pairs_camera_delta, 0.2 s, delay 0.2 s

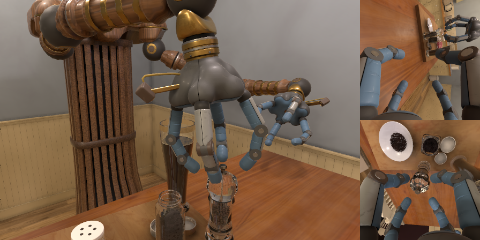R 68 74 413, 18 97 16, 29 -21 93, 70, tips 0 -45 179, 45 0 179, 0 45 179, -45 0 179. L 306 32 730, -56 55 -62, 16 -66 -73, 98, tips 0 59 179, 58 0 179, 0 -59 179, -59 0 179. Camera 368, 1 -97 -24

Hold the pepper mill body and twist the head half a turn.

R: position x=+6 y=+45 z=+7 rotation rx=-0.2 ry=+0.2 rz=-0.3 grip=-10 thumb thumb_x=+0 thumb_y=+5 thumb_z=+0 index index_x=-5 index_y=+0 index_z=+0 middle middle_x=+0 middle_y=-5 middle_z=+0 ring ring_x=+5 ring_y=+0 ring_z=+0 | L: position x=+0 y=+0 z=+0 rotation rx=-0.1 ry=+0.0 rz=+0.0 grip=+1 thumb thumb_x=+0 thumb_y=+0 thumb_z=+0 index index_x=+0 index_y=+0 index_z=+0 middle middle_x=+0 middle_y=+0 middle_z=+0 ring ring_x=+0 ring_y=+0 ring_z=+0
